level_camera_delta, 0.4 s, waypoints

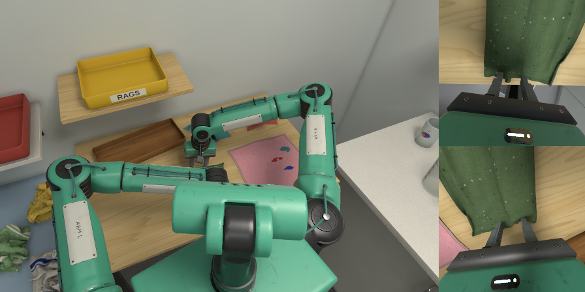R -75 883 690, -10 99 -3, -98 -10 -18, 42. L -29 884 471, -11 99 1, 98 10 18, 40. Base. Camera 921, 0 74 67, 100 -1 0

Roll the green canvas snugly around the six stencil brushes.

R503521502500500501500 L500518499 B500500500
